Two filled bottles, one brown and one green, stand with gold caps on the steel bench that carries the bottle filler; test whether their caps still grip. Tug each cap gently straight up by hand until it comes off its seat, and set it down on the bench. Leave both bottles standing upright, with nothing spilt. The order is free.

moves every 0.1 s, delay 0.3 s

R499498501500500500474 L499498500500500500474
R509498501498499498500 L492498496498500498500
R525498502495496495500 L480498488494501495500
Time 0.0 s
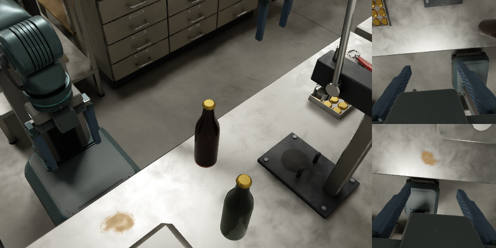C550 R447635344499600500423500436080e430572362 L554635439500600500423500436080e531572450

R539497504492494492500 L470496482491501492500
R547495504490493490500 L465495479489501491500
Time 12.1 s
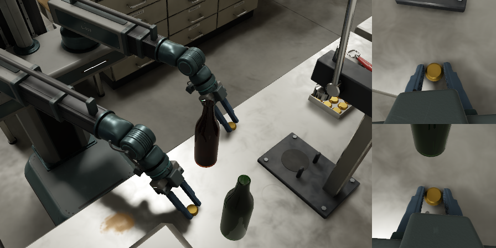C550 R504713352553578467448500415032e449664385 L536713423553578466445500416033e481664459

hold
R499498501500500500522 L499498500500500500521
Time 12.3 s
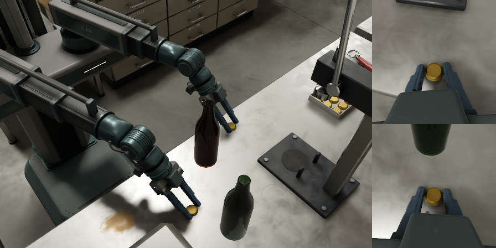C550 R504713352553578467448500415032e449664385 L536713423553578466445500416033e481664459

hold
hold
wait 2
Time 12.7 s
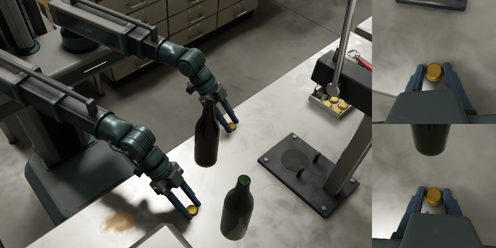C550 R504713352553578467448500415032e449664385 L536713423553578466445500416033e482664459

hold
hold
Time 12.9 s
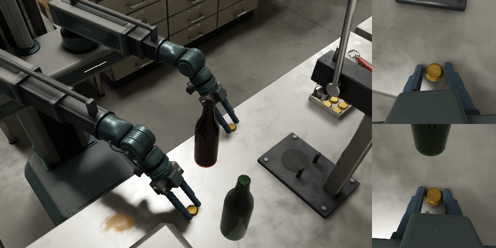C550 R504713352553578467448500415039e449664385 L536713423553578466445500416044e482664459

hold
R496494502498500497500 L498494501498500497500
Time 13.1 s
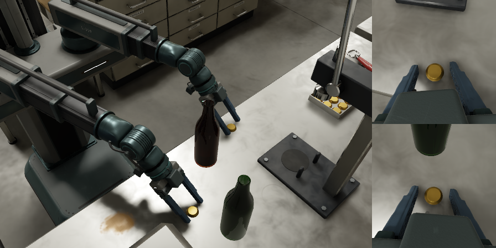C550 R504713352553578467448500415054e449664385 L536713423553578466445500416054e482664459

R490486506495500492500 L497487502495500493500
R482479511493500489500 L496481503493500491500
R475476516492500488500 L496478503493500489500
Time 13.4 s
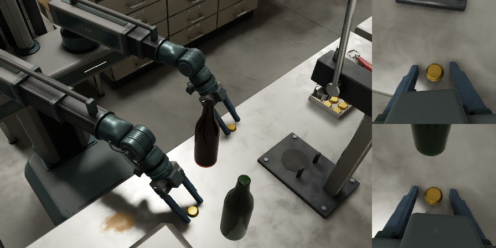C550 R504713352554578467448500415054e449664385 L536713423553577466445500416054e482664459

R470476518493500488500 L495477503493500489500
R468479519494500490500 L494477503493500489500
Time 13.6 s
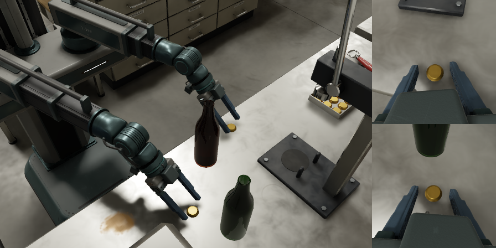C550 R501710353559572464448500415054e445664388 L535710423558572462445500416054e479664460

R475485515496500493500 L496482502495500492500
R488492508 L498491501
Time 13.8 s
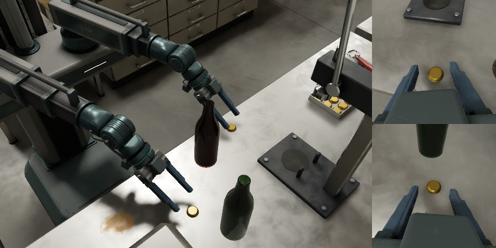C550 R496705357565565460448500415054e436664394 L535705424563565459445500416054e475664463

L500497500499500499500
hold
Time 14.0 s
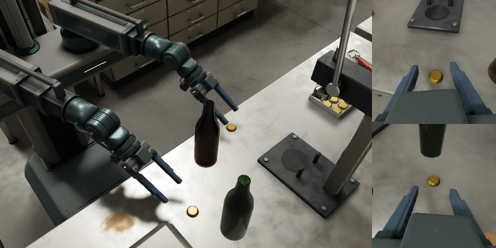C550 R489701361569559458448500415054e427664399 L534701424568559456445500416054e471664466

hold
hold
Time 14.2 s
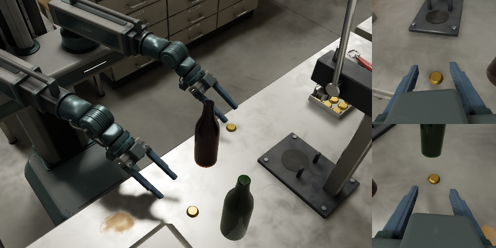C550 R487700362570557457448500415054e422664402 L534700424569557455445500416054e469664467

L499498501
R499494500e500495501 L499494501e499495500
R499486500e500487501 L499486500e500487499
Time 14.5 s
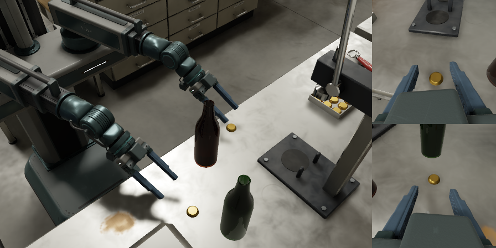C550 R488700362570557457448500415054e423664402 L534700424569557455445500416054e469664467

R499477500e499481501 L499477500e499481500
R499472501e499478502 L499472500e498478501
R499472501e499478502 L499472501e498478501
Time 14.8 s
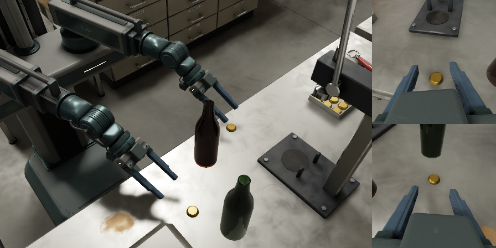C550 R488700362570557457448500415054e423664402 L534699424569557455445500416054e469664467

R499475501e500478501 L499475501e499478500
R499482500e502481500 L499482500e501481499
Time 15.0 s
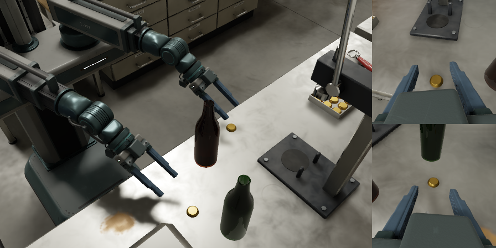C550 R488695362570557457448500415054e423659402 L534695424569556455445500416054e469659467

R499490500e501490500 L499491500e501490499
R499497500
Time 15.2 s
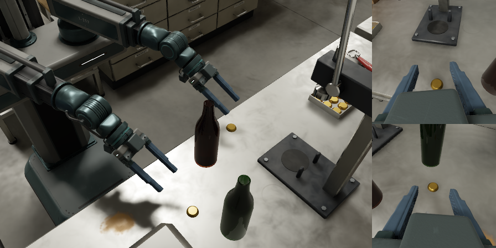C550 R488690362571556457448500415054e422654402 L534689424570556455445500416054e469654467

hold
hold
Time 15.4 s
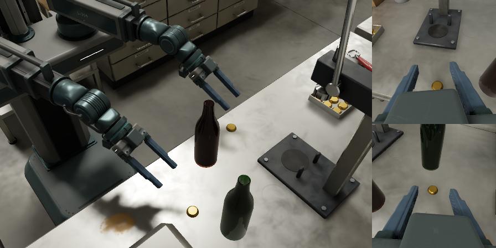C550 R488686362570557457448500415054e423650402 L534685424569557455445500416054e469650467

hold
hold
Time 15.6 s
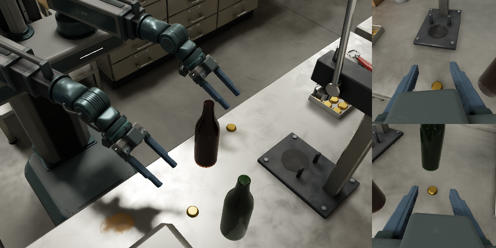C550 R488685362570557457448500415054e423649402 L534685424569557455445500416054e469649467

hold
hold
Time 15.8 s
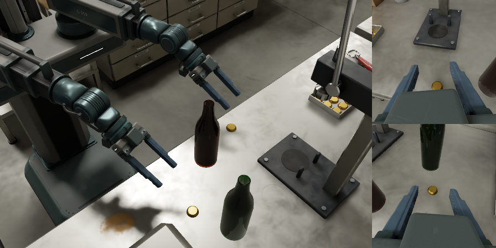C550 R488685362570557457448500415054e423649402 L534685424569557455445500416054e469649467

hold
hold
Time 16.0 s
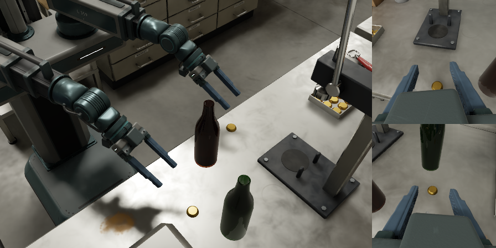C550 R488685362570557457448500415054e423649402 L534685424569557455445500416054e469649467

hold
hold
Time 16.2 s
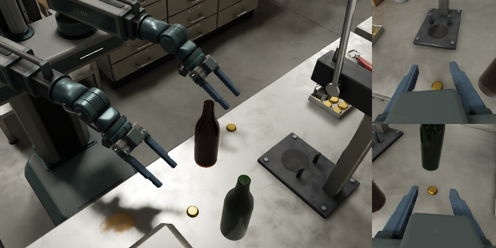C550 R488685362570557457448500415054e423649402 L534685424569557455445500416054e469649467

hold
